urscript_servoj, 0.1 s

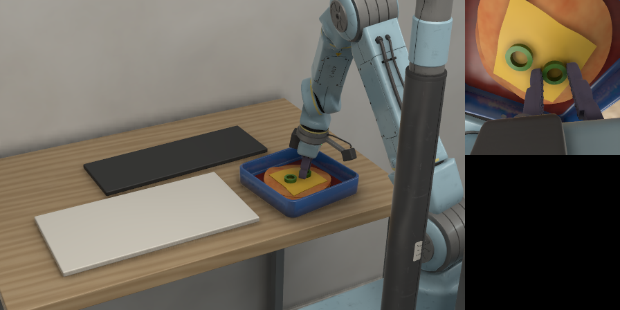R joints -12 27 -20 123 24 35 -88, 493 -6 39, 11 12 -99, 70 -71 -1, 27. Torso joints 503. Camera -763 842 888, 78 -41 -47, -47 -88 -1
servoj([-0.2116, 0.4690, -0.3519, 2.1407, 0.4257, 0.6166, -1.5346])
rq_move(159)
set_torso([0.503])

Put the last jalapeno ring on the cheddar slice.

servoj([-0.2120, 0.4677, -0.3524, 2.1408, 0.4249, 0.6169, -1.5348])
